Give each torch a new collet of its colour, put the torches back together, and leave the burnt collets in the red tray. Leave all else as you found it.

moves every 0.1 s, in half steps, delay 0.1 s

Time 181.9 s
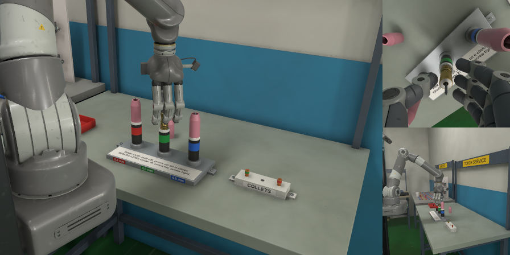C525 R485605505500600500509500400028t500473676i530524678m500524678r470524678e421487448

R498500501500606500500
R500500500500572500500
hold
R502500499500504500500
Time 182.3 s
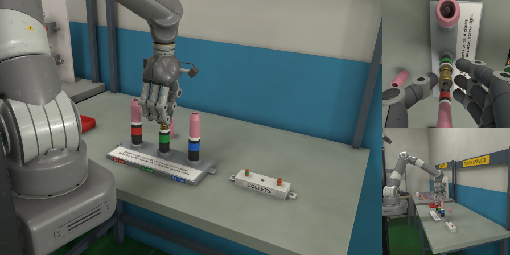C525 R485605505500600500448500415028t500473676i530524678m500524678r470524678e413493453

R500500500
Rt500502500i500498500m500497500r500497500
Rt500511500i500490500m500489500r500490500
R500500500500498500500t500507498i500497499m500496499r500496499
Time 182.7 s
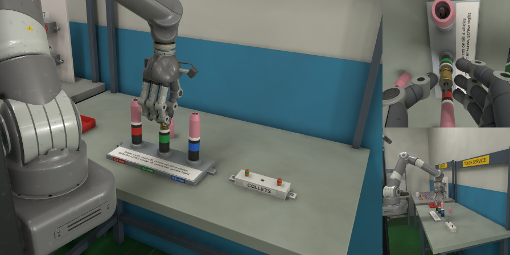C525 R485605505500600500448500415025t500474676i530523678m500523678r470522678e413493453

R501500502t500501500i500499500m500498500r500498500
R502502503500498500500i500496500m500499499r500496500
R502502503i500497500
R504500505500498500500i500496500
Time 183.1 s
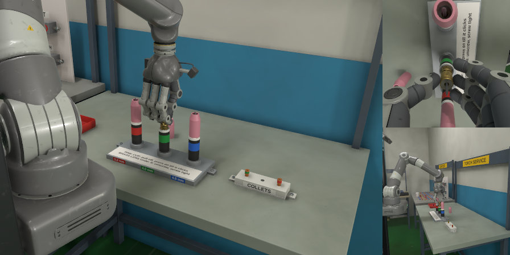C525 R485605505500600500449500414020t500478676i530517678m500521679r470516678e413493454

R504500505500488500500t500508497i500497499m500494498r500497498
R501500504500474500500t500522491i500491496m500486495r500491496
R498500501500442500500t500532483i500485493m500478492r500484493
R498500501500410500500t500530484i500486494m500476491r500486494
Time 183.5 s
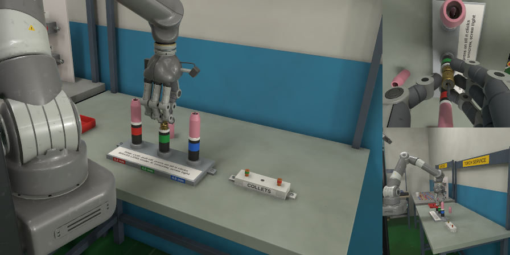C525 R485606506500600500463500407015t500484674i530510675m500523679r470509675e417491452

R496500498501394502500i500490496m500473490r500490496
R496498495501388502500t500527485i500495499m500471489
R498498494502388499500m500470489
R498498494502390499500t500526486r500499500
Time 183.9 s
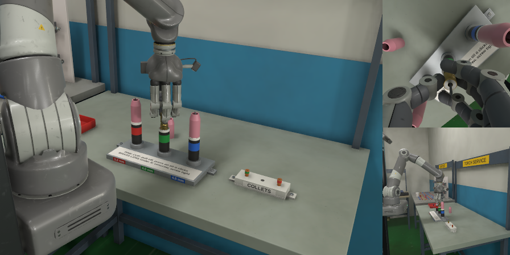C525 R484606506500600499541499409014t500487673i530498671m500524679r470496670e427485445

R499498493501390502500t500525487r500500501
R499498493501388502500t500523488i500501501m500471490r500501501
R502498493501390502500t500521489i500502501m500472490r500502501
R502500493501392502500t500520491i500503502m500473491r500503502
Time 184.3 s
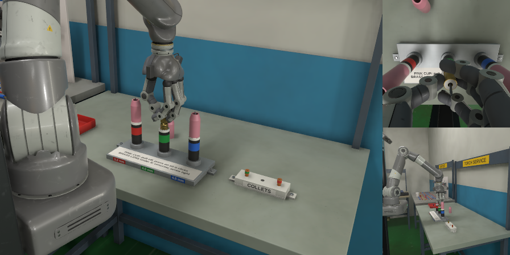C525 R484605505500600499592499461015t500487673i530498671m500525679r470496671e433482440

R503500495501394502500t500517492i500504502m500474491r500503502e518494488
R505498496501394502500t500516493m500475492r500503502
R505500496501396502500t500515493i500503501m500476492r500503501
R505500496500398503500m500477493
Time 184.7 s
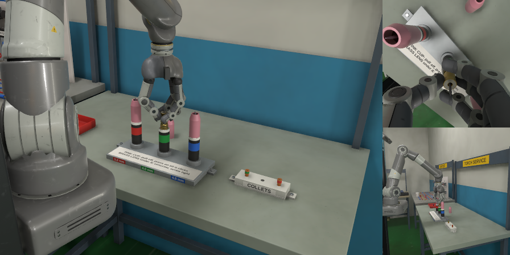C525 R484605504501600500592500540015t500486674i530502673m500524679r470499673e437481437

R503500498498398501500t500513494i500503501m500479493r500503501
R504500499500400500500
R504500499500400500500
R503500500500400500500t500515494i500499500m500478493r500499500
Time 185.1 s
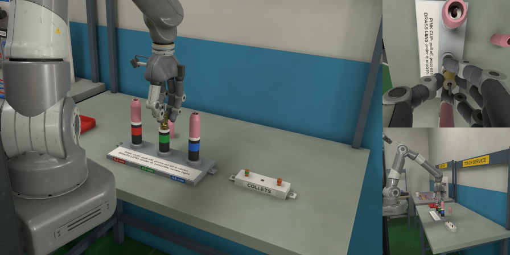C525 R485605503500600500528500596015t500485674i530505674m500524680r470503674e442480434

R503500500498400501500
R504500502498400501500
R502502503500400500500e504502502
R501500502500398500500t500512495i500501501m500480494r500501501
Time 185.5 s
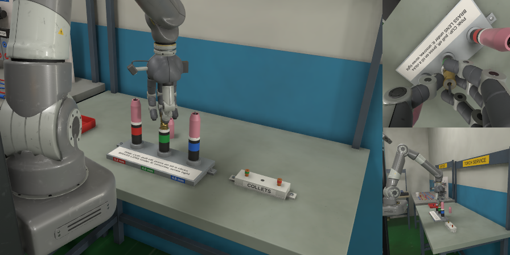C525 R486605504500600500462500593015t500485675i530504674m500524680r470502674e444480434

R500500503500398500500t500511495i500502501m500481494r500502501
R500502503498400501500t500510496i500502501m500482494r500502501
R500502503500400500500t500509497i500503501m500483495r500503501
R500502503500400500500t500508497
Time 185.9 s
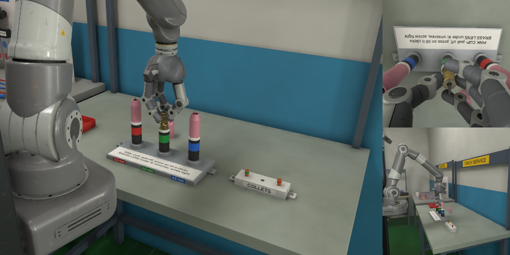C525 R486605504500600500405500531016t500484675i530505675m500523680r470503675e446480433

R498500501500400500500t500507497i500502501
R500502503500414500500r500502501
R500502500500452500500
R500502500499484498500t500509496
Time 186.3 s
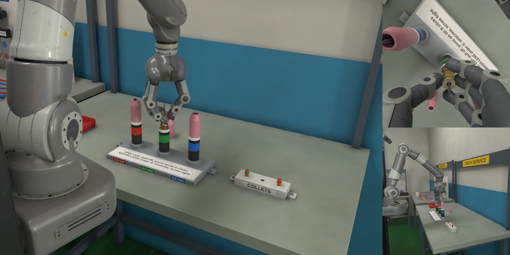C525 R486605505499600500407500465016t500483675i530507676m500523680r470506676e448480433

Rr500499500
hold
Rt500506498m500489497
R499502498500502500500t500501500m500497500r500501500
R498502497t500499500i500501500m500501500r500502500
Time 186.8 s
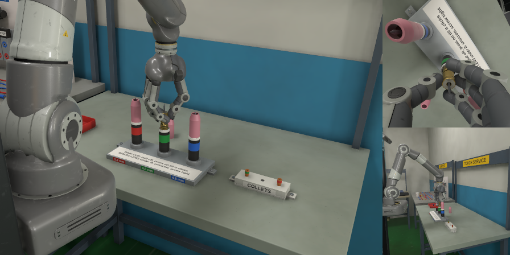C525 R486605505500600500408500462016t500483675i530507676m500523680r470505676e448480433

R495502497500502500500t500498500i500503500m500502500r500504500
R495502497500506500500t500497499i500504500m500504499r500505500
R495500497500518500500t500495500i500508501m500505500r500508501
R497500500500538500500t500492500i500512502m500503499r500513502
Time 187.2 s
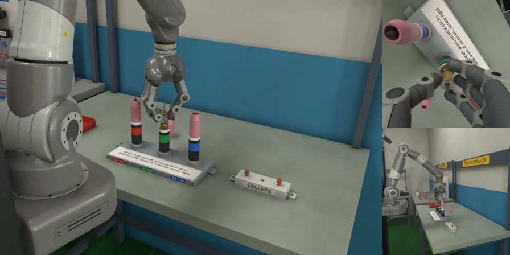C525 R485605505500600500406500465024t500479676i530511676m500526680r470510676e447480433

R500500500500566500500t500493500i500511502m500499499r500512502
R500500500500590500500i500508501m500497499e488500504
R500498500500598500500t500499500m500497499r500504500
R500498500500600500500t500502500r500502500
